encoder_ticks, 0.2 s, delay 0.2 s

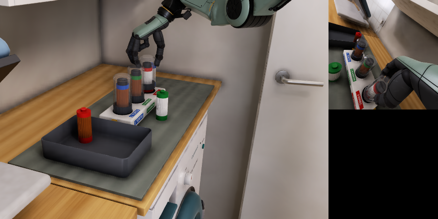R joints 21 45 52 36 -89 -77, 742 -124 155, 0 0 -100, 54 84 0, 48, tips 19 19 149, 31 86 150, 8 86 150, -13 52 67. Torso joints 825. Camera -35 692 474, 59 -70 -41, -75 -66 4
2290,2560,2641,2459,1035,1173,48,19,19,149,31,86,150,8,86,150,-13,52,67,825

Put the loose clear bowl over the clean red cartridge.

2289,2549,2657,2457,1047,1193,33,20,43,144,29,74,148,7,74,146,-13,51,68,825
